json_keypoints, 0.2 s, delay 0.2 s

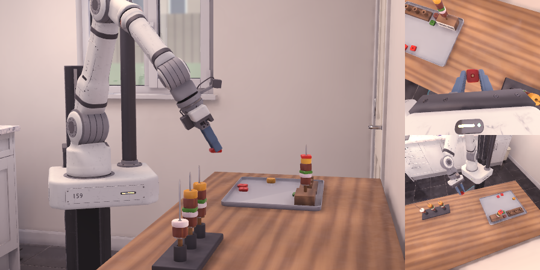R 480 313 211, 0 50 -87, 100 -2 -1, 30. Base. Camera 1973 -102 432, -96 25 -12, 25 97 0
{"arm": {"points": [480.0, 253.1, 315.4, 455.4, 313.8, 211.7, 505.3, 312.6, 211.2]}, "base": [0.0, 0.0, 0.000]}

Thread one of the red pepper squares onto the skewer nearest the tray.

{"arm": {"points": [548.3, 192.1, 326.3, 540.0, 255.8, 222.1, 586.5, 243.0, 221.7]}, "base": [0.3, 0.0, 0.000]}
